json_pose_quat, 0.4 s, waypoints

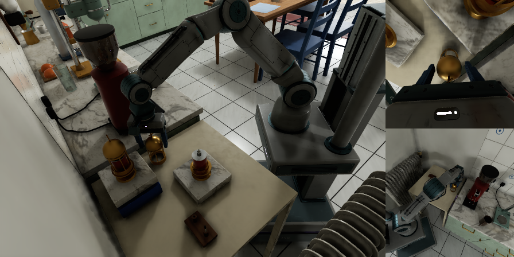R 587 200 881, 0 1 -100, 100 -3 0, 76. Base. Camera 382 726 1441, 9 -73 -68, -100 -3 -9
{"arm": {"position": [0.587, 0.200, 0.881], "rotation": [0.004, -0.717, -0.697, -0.001], "gripper": 0.076}, "base": [0.000, 0.000, 0.000]}

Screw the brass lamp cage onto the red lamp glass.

{"arm": {"position": [0.588, 0.199, 0.877], "rotation": [0.003, -0.717, -0.697, -0.001], "gripper": 0.054}}
